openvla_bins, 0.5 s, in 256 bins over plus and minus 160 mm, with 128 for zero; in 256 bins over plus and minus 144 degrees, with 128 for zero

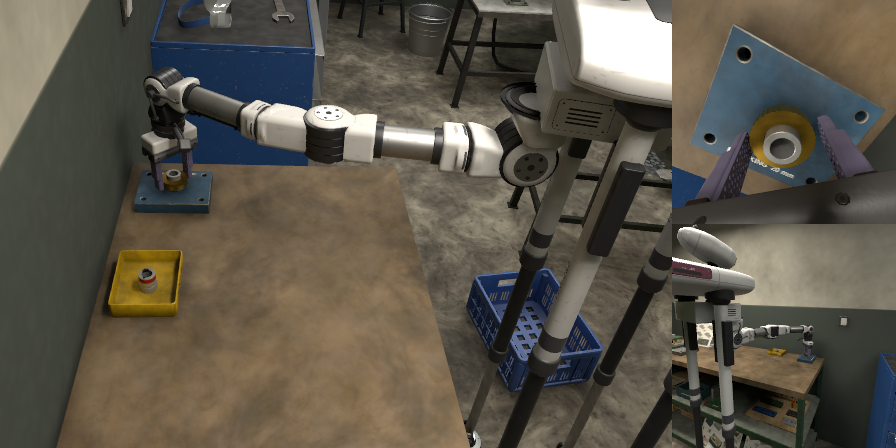R -360 -102 1499, -7 78 63, -70 41 -59, 64. Base. Camera 930, 8 -78 -62

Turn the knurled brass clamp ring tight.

128 128 128 128 128 128 110 128 128 128
